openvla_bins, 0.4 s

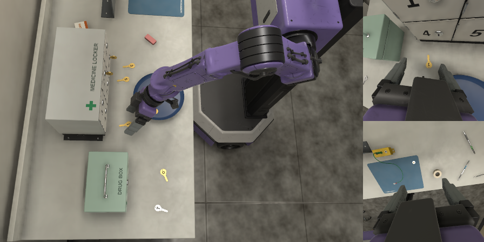R -125 -787 1124, -10 29 95, -3 -96 29, 94. L -169 -3 1070, -60 52 61, -4 -78 63, 85. Camera 1090, 10 -29 -95

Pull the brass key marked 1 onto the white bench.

128 129 128 128 128 128 255 153 116 84 129 128 128 255
